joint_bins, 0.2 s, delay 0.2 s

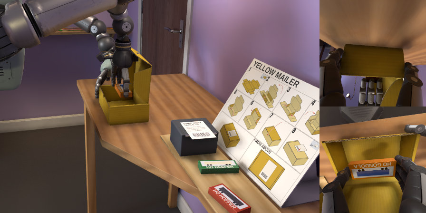R joints 112 -5 -109 90 -69 21 97, 467 94 920, 0 0 -100, 3 100 0, 105, tips 0 -62 146, 23 60 147, 0 61 147, -23 61 147. L joints 101 70 -124 110 -31 33 -43, 466 205 865, 1 -77 -64, 100 1 0, 126, tips 0 84 140, 23 -75 145, 0 -79 144, -23 -80 143. Torso joints 674. Base. Camera 159 -1180 1386, 31 87 -38, 95 -32 5

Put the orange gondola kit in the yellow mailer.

118 126 122 125 133 120 127 182 128 128 128 128 128 128 128 128 128 128 128 128 128 128 128 128 128 128 128 255 128 128 128 128 128 128 128 128 128 128 128 128 128 128 128 128
